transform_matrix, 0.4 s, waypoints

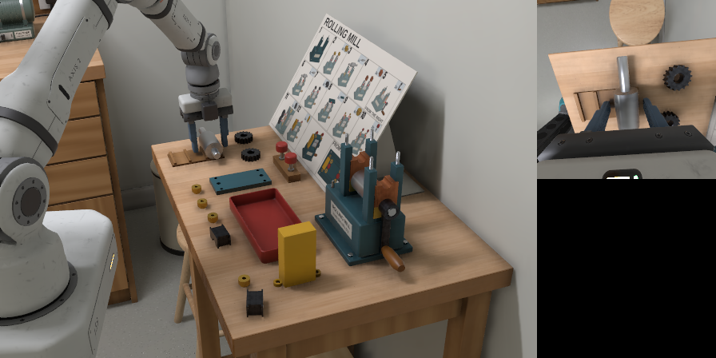R 324 572 876, 2 1 -100, 96 26 2, 58. Base. Camera 396 -794 1551, 4 87 -49, 100 -6 -3
matrix: -0.265 0.964 0.020 0.324 0.964 0.264 0.009 0.572 0.003 0.021 -1.000 0.876; gripper: 0.058
base: 0.000 0.000 0.000

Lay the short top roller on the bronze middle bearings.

matrix: -0.265 0.964 0.020 0.324 0.964 0.264 0.009 0.572 0.004 0.021 -1.000 0.876; gripper: 0.019
